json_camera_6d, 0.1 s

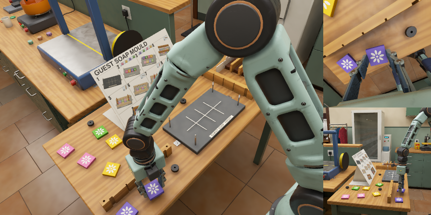R -30 259 772, 10 71 70, 86 -42 30, 52. Base. Camera 774, -10 -70 -70
{"arm": {"position": [-0.030, 0.259, 0.772], "rotation": [-0.505, -0.572, 0.646, 0.858, -0.418, 0.299], "gripper": 0.052}, "base": [0.000, 0.000, 0.000]}

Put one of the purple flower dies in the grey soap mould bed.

{"arm": {"position": [-0.014, 0.213, 0.764], "rotation": [-0.523, -0.564, 0.639, 0.846, -0.431, 0.313], "gripper": 0.047}, "base": [0.000, 0.000, 0.000]}
